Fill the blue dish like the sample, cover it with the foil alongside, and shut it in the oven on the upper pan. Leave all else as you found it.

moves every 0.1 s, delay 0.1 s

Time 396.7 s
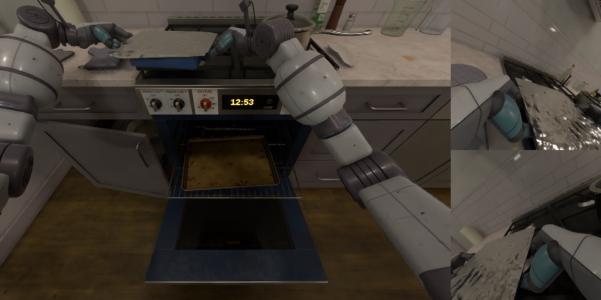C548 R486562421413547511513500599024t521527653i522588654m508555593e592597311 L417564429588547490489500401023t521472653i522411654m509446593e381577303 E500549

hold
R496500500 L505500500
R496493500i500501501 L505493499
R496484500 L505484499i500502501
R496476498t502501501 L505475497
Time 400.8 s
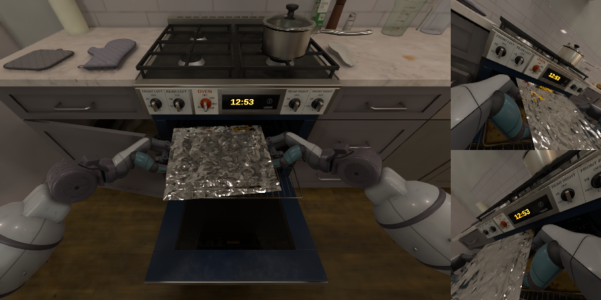C548 R532614342412547494494501600020t520530653i522587655m508554590e649610228 L463616337588547505506499400023t521472653i522412655m509446593e360618212 E500549

R512542501501499499500 L516542500
R512541505501498499500m500501501 L515541503500499501500
R511540509 L514541508500499501500t503497499
R509539515500499500500 L513539515
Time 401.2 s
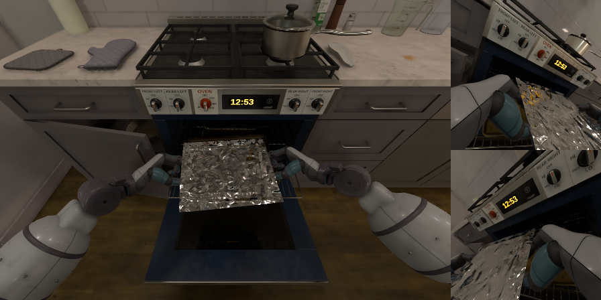C548 R538632343412547493493501600020t520530653i522587655m508554590e648612224 L469634338588547506508499400024t521473654i522412655m509446593e367626209 E500549

R508536520500499500500 L511535520i500501499
R505530526 L509530526500499500500
R503525531 L507526531
R501519535501499500500 L505519536t503497500
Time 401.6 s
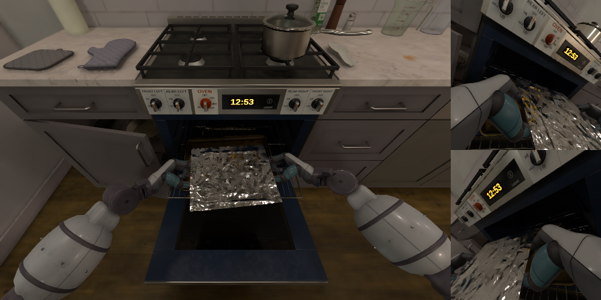C548 R542648351412547492492502600021t520530653i522587655m509555591e641620226 L473650345588547507509499400023t521472653i522411655m509446593e375632214 E500549

R499515538 L503514539
R498511539 L502511540i501502500
R498509539 L502510540
R497509539 L502510540t504498500
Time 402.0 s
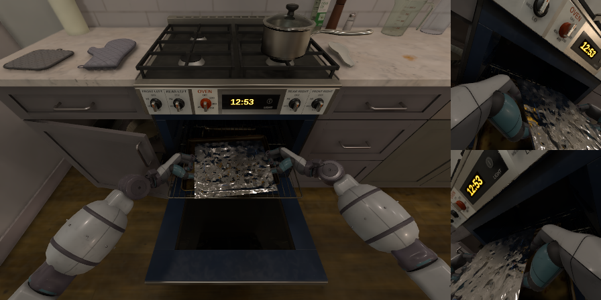C548 R543656367412546492492501600021t520530653i522587655m509555591e632627238 L473657361588547507509498400023t521472653i522411654m509446593e380635227 E500549

R497511537 L501511538
R497516528 L501516529
R497520517 L502520518
R497519507e488504509 L502520508
